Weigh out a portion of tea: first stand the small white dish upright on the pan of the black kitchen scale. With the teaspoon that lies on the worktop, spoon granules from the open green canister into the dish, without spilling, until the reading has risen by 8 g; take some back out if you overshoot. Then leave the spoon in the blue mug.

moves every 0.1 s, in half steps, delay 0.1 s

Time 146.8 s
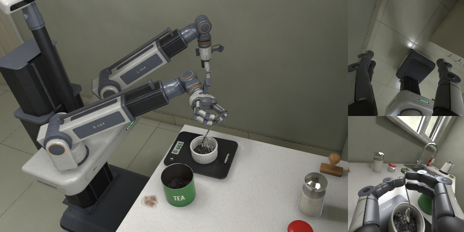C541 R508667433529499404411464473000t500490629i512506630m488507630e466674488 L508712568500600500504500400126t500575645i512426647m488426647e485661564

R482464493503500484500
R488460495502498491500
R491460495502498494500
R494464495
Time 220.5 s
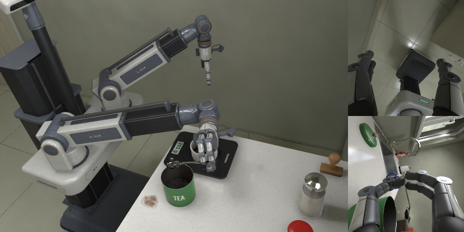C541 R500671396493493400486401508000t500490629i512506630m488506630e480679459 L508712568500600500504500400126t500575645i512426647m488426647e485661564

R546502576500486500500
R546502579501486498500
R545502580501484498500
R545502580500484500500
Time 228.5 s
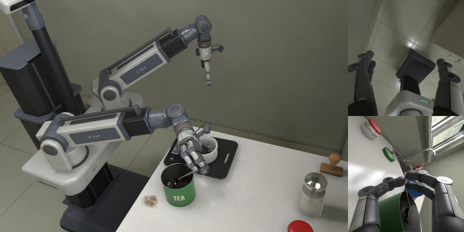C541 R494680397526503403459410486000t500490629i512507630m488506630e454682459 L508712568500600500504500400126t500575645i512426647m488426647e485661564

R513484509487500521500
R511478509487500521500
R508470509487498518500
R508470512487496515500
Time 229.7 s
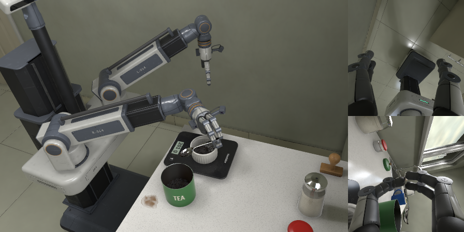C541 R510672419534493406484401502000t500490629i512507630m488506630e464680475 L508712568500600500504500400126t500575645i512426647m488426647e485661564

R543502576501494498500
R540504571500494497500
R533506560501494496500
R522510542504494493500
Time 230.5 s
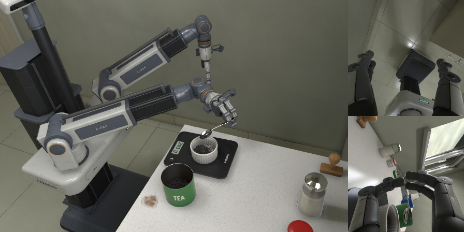C541 R523676442540493409475403497000t500490629i512507630m488506630e474684492 L508712568500600500504500400126t500575645i512426647m488426647e485661564

R484490494516500466500
R481484492518500463500
R479480490520498462500
R478476489521498460500
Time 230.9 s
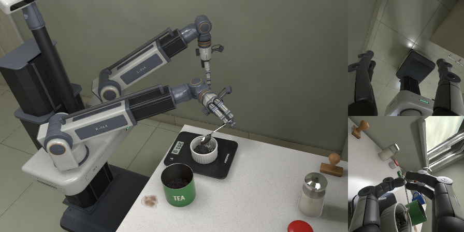C541 R520676441539493408452413486000t500490629i512507630m488506630e472683492 L508712568500600500504500400126t500575645i512426647m488426647e485661564

R475474489519500459500
R474472488519500459500
R472474487519500459500
R472476487520498462500
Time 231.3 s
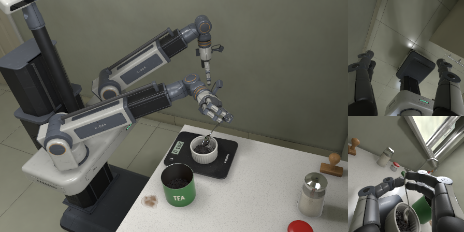C541 R515671438538495408429435474000t500490629i512507630m488506630e467678490 L508712568500600500504500400126t500575645i512426647m488426647e485661564

R472482487519498466500
R478486489512500474500
R484490491508500481500
hold
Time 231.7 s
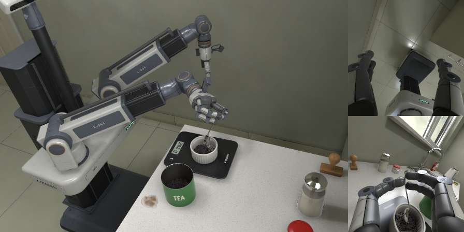C541 R510667436538497408415458466000t500490629i512507630m488506630e462674488 L508712568500600500504500400126t500575645i512426647m488426647e485661564

R496498499
R497498500500500500500
hold
hold
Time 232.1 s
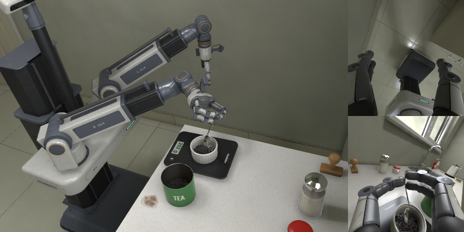C541 R509667435538497408414463465000t500490629i512507630m488506630e461674488 L508712568500600500504500400126t500575645i512426647m488426647e485661564

R497482495501502498500
R493462489503504497500
R490440484504508495500
R485428477505510494500
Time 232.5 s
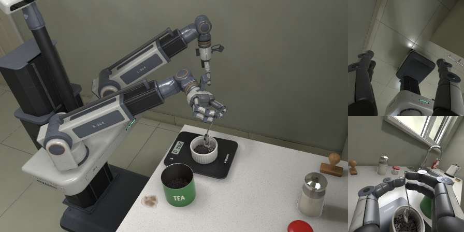C541 R509663434537498407413464466000t500490629i512507630m488506630e462671487 L508712568500600500504500400126t500575645i512426647m488426647e485661564

R477434462504512493500
R469448444504514493500
R460466426505514491500
R452482414505514491500
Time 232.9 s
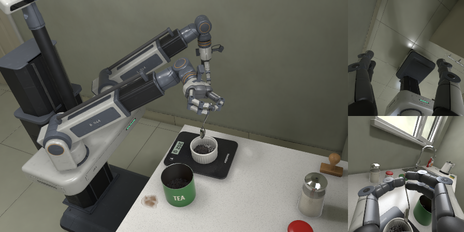C541 R504650426529500404409469473000t500490629i512507630m488506630e463659482 L508712568500600500504500400126t500575645i512426647m488426647e485661564

R447488408503514490500
R449492409503514490500
R454500418504514493500
R461508432502512494500
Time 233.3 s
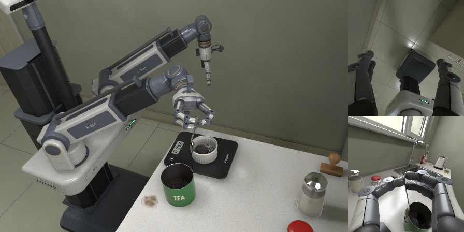C541 R494648407519501402405477481000t500490629i512507630m488506630e459656468 L508712568500600500504499400126t500575645i512426647m488426647e485661564

R472526453502508494500
R483546470502504494500
R492566485502502494500
R497578497501500493500
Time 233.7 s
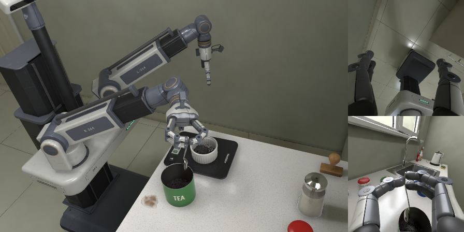C541 R488654396513503401403481487000t500490629i512507630m488506630e456661459 L508711568500600500504500400126t500575645i512426647m488426647e485661564

R499580502
R499574502501500496500
R500558500
R500540500502500501500
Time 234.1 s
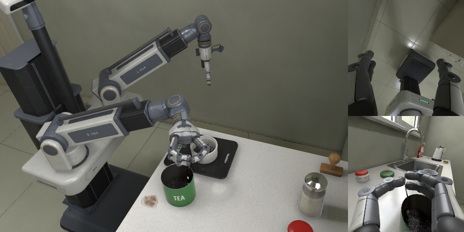C541 R487671395513502401402485487000t500490629i512507630m488506630e455675459 L508711568500600500504500400126t500575645i512426647m488426647e485661564

R501522498501500511500
R501512496502502523500
R500508494502502528500
R497508492502502528500
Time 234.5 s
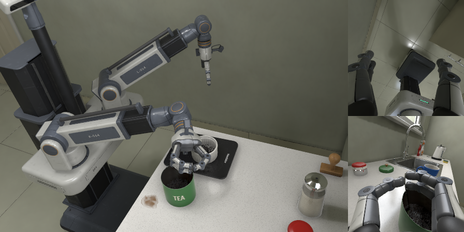C541 R488677395512504401403477488000t500490629i512507630m488506630e456680459 L508712568500600500504500400126t500575645i512426647m488426647e485661564

R488506490503502524500
R476504488504502517500t500504498i500496498
R469500487506502508500
R468498488506502500500
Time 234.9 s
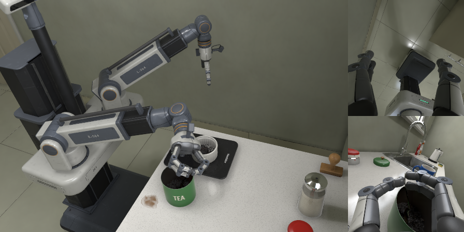C541 R486679393510508401409461488000t500490629i512507630m488506630e455679457 L508712568500600500504500400126t500575645i512426647m488426647e485661564

R469496490505500497500
R471496491504500495500
R475496492504502495500
R480498493504502495500
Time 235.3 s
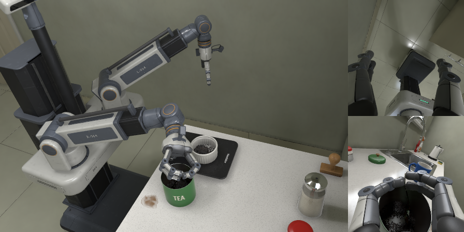C541 R479679391509511401408463487000t500490629i512506630m488506630e449678455 L508711568500600500504500400126t500575645i512426647m488426647e485661564

R487498497
hold
hold
hold
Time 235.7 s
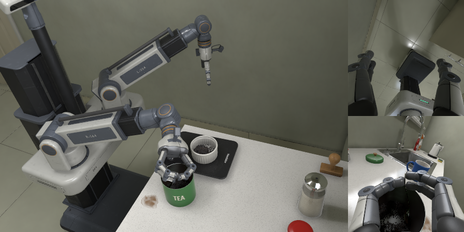C541 R477679390509513401407465487000t500490629i512506630m488506630e447677455 L508712568500600500504500400126t500575645i512426647m488426647e485661564

hold
hold
hold
R503494500497500503500
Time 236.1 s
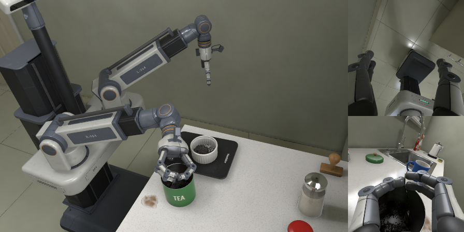C541 R477679390509513401407465487000t500490629i512506630m488506630e447677455 L508712568500600500504500400126t500575645i512426647m488426647e485661564

R507492501498500509500
R513492503497500516500
R520494504495500525500
R526498504495500530500
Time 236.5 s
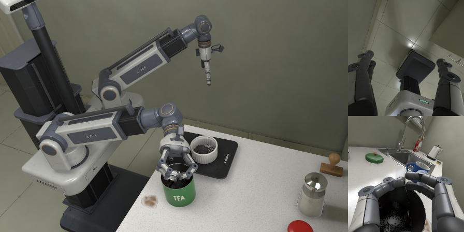C541 R478678390508512401410459488000t500490629i512506630m488506630e450677455 L508711568500600500504500400126t500575645i512426647m488426647e485661564

R529504503495500533500
R527508505494500534500
R526510504494500534500
R523508504494500532500
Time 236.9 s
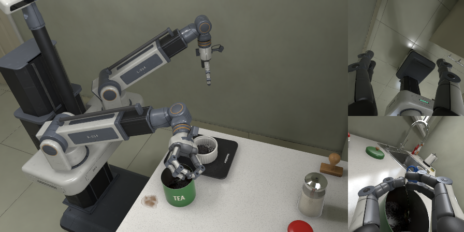C541 R485679391505509401422438490000t500490629i512506630m488506630e457678456 L508712568500600500504500400126t500575645i512426647m488426647e485661564

R522506505495500530500
R519500506495500530500
R516494503495498530500
R514492502495498527500
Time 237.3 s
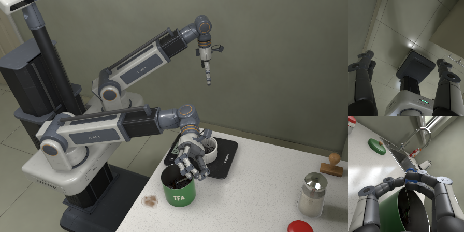C541 R490681392503506400439421493000t500490629i512506630m488506630e463681456 L508712568500600500504500400126t500575645i512426647m488426647e485661564

R514492502495500527500
R519490503495502527500
R519488503492502528500
R517486504494500526500
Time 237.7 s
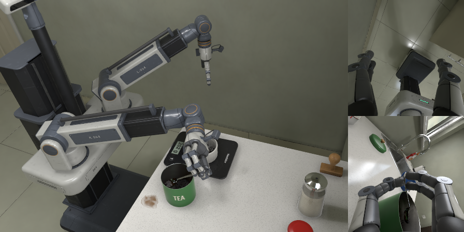C541 R493679392502503400458410496000t500490629i512506630m488506630e467681457 L508712568500600500504500400126t500575645i512426647m488426647e485661564

R515484505493498523500
R512476508492496522500
R511470509490496521500
R508468515490494518500
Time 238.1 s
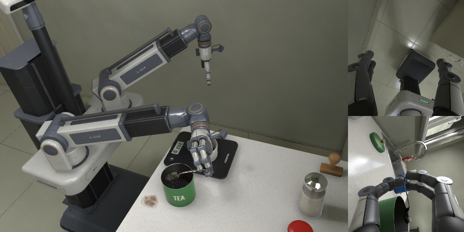C541 R497676393503498400475403501000t500490629i512506630m488506630e471681458 L508712568500600500504500400126t500575645i512426647m488426647e485661564

R510476522491492513500
R518486537495492509500
R530494552497492503500
R538498567500490500500
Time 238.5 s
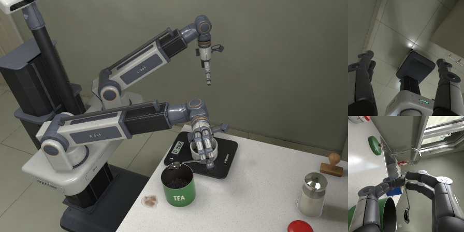C541 R501671399508493401485401505000t500490629i512506630m488506630e471679461 L508711568500600500504500400126t500575645i512426647m488426647e485661564

R543502573500488500500
R546502579500488500500
R546502579500488500500
R545502580500488500500
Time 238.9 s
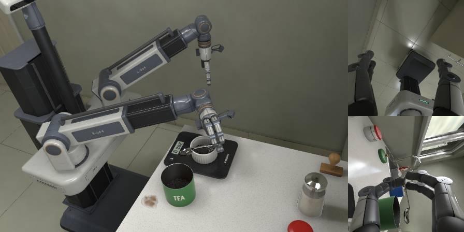C541 R510672414516493402485401505000t500490629i512506630m488506630e475680474 L508712568500600500504500400126t500575645i512426647m488426647e485661564

R543502579500488497500
R540502571500488497500
R535504561500490497500
R523510544502492494500
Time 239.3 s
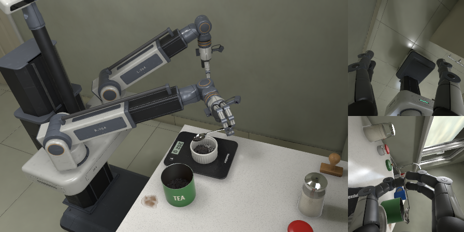C541 R520673431525493403484401503000t500490629i512506630m488506630e480681487 L508712568500600500504500400126t500575645i512426647m488426647e485661564

R512516526505494488500
R501516511506496481500
R495512503505498475500
R489502498508500470500
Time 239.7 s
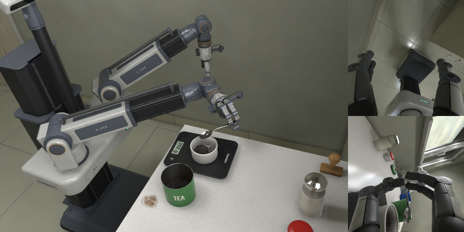C541 R524676438528493404475403500000t500490629i512506630m488506630e482683492 L508712568500600500504500400126t500575645i512426647m488426647e485661564

R484492494513500464500
R480484493514500459500
R477480493514500459500
R474476494515498458500
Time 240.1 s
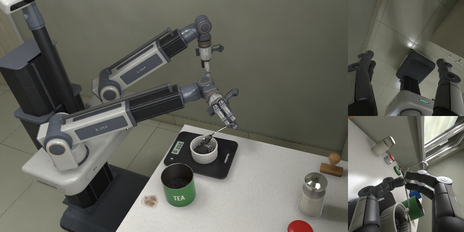C541 R521675437527493404451413493000t500490629i512506630m488506630e480683491 L508712568500600500504500400126t500575645i512426647m488426647e485661564

R472472492514498456500
R469472490514500456500
R468474488514500456500
R467478490514498459500
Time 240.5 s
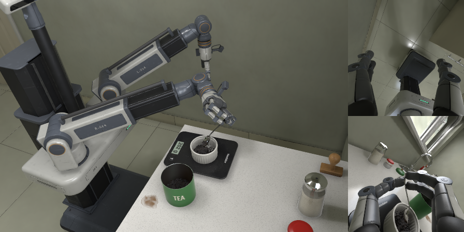C541 R515670435526495403426434484000t500490629i512506630m488506630e475678490 L508712568500600500504500400126t500575645i512426647m488426647e485661564

R468480491513498464500
R474486491509500471500
R482492493507500480500
R490494497
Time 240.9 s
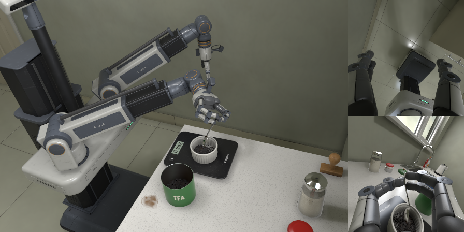C541 R509667433525496403412458478000t500490629i512506630m488506630e469674489 L508712568500600500504500400126t500575645i512426647m488426647e485661564

hold
hold
hold
R498496499
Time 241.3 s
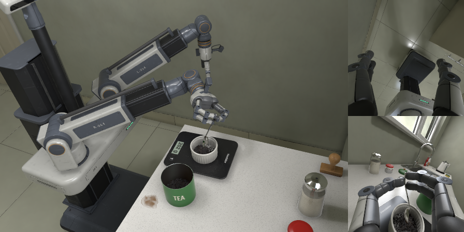C541 R508666433525497403410462478000t500490629i512506630m488506630e468674488 L508712568500600500504500400126t500575645i512426647m488426647e485661564

R497482497500502500500
R495464493502504501500
R493444486502508501500
R491432479502510501500
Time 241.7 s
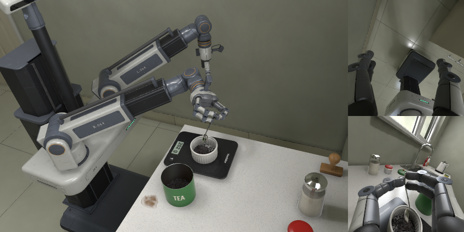C541 R508663432524497403410462479000t500490629i512506630m488506630e469671488 L508712568500600500504500400126t500575645i512426647m488426647e485661564

R482438466502512501500
R468452451500512503500
R452472433500512503500
R444486418500514503500
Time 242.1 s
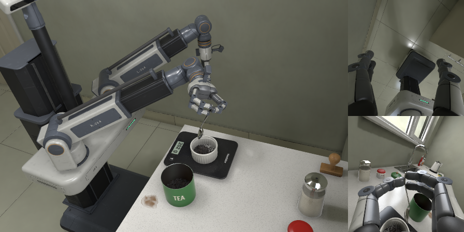C541 R504651425516499401409461486000t500490629i512506630m488506630e471660483 L508712568500600500504500400126t500575645i512426647m488426647e485661564

R442492414502514501500
R444498418502514501500
R452510433502512501500
R466524450502508501500
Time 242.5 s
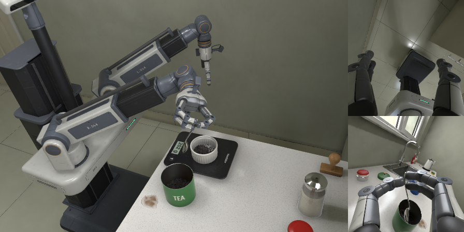C541 R492649408506500400409459495000t500490629i512506630m488506630e465658469 L508712568500600500504499400126t500575645i512426647m488426647e485661564

R481544470501506498500
R489564485501504496500
R494576495500500494500
R498582499500500494500
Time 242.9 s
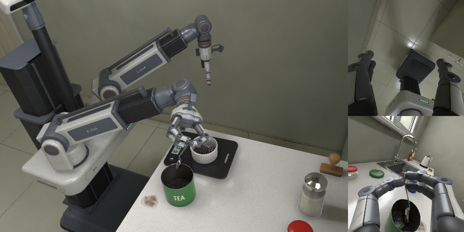C541 R487659400501501400408460499000t500490629i512506630m488506630e462666463 L508712568500600500504500400126t500575645i512426647m488426647e485661564

R500574500501500496500
R500560500
R494542495504500501500
R489526488506502502500
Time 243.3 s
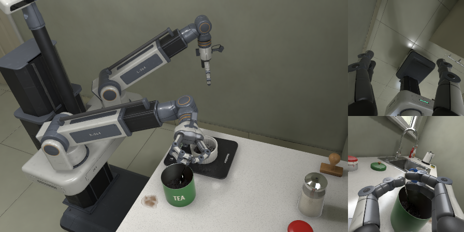C541 R487675400502500400407463498000t500490629i512506630m488506630e461679463 L508712568500600500504500400126t500575645i512426647m488426647e485661564

R483512480507502504500
R475504474509502505500
R470498474509502502500
R468496476508502497500
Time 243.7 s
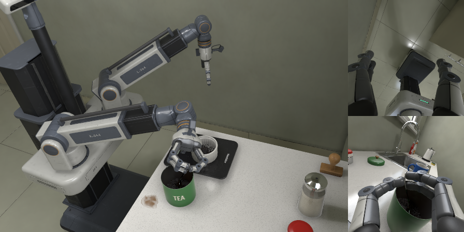C541 R484679396500505400408460498000t500490629i512506630m488506630e459680460 L508712568500600500504500400126t500575645i512426647m488426647e485661564

R470494480507502492500
R472494481505502491500
R476496485505502494500
R480498486504502495500
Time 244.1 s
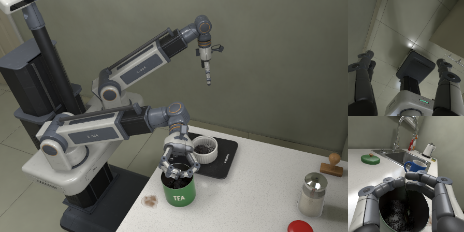C541 R478679391499510401407464497000t500490629i512506630m488506630e454678456 L508712568500600500504500400126t500575645i512426647m488426647e485661564

R488498492
hold
hold
hold
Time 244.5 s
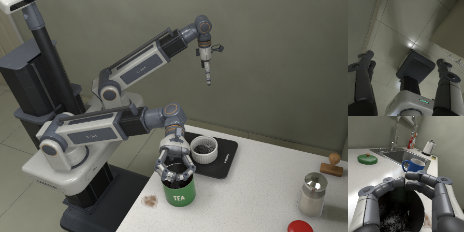C541 R475679390498512401406466497000t500490629i512506630m488506630e452677455 L508712568500600500504500400126t500575645i512426647m488426647e485661564

hold
R506496500501500508500
R513494500500500516500
R520494501499500523500
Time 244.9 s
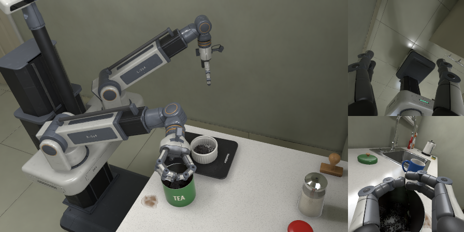C541 R476679390498512401407464497000t500490629i512506630m488506630e453677455 L508711568500600500504500400126t500575645i512426647m488426647e485661564

R523496501499500528500
R526500501500500531500
R527504502498500533500
R527506502497500534500
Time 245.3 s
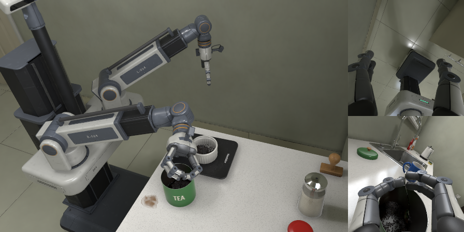C541 R481679390496511401416446497000t500490629i512506630m488506630e459677455 L508712568500600500504500400126t500575645i512426647m488426647e485661564

R526508501498500533500
R523508501498500533500
R520506501498500530500
R517502502499498528500
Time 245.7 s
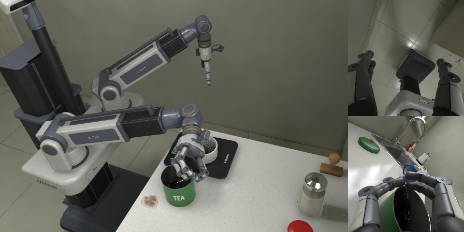C541 R487680390493508401432427499000t500490629i512506630m488506630e466680455 L508712568500600500504500400126t500575645i512426647m488426647e485661564

R517494502498498527500
R516490500498500527500
R516490500498500527500
R517490502497500529500
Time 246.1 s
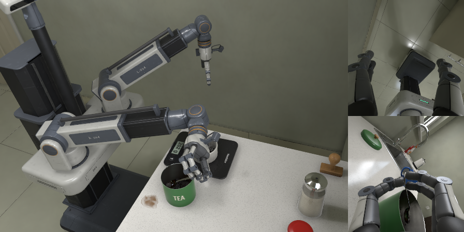C541 R491680390492505400449414499000t500490629i512506630m488506630e471681455 L508712568500600500504500400126t500575645i512426647m488426647e485661564

R519490503497502529500
R516486503495500527500
R515484505495498525500
R512476505495498522500
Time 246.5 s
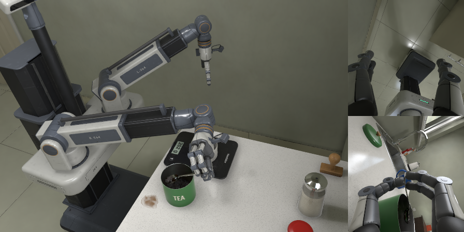C541 R495678391491501400468405502000t500490629i512506630m488506630e476681455 L508712568500600500504500400126t500575645i512426647m488426647e485661564

R510470506493496520500
R510470513493494518500
R512474523493492515500
R523484538495490509500
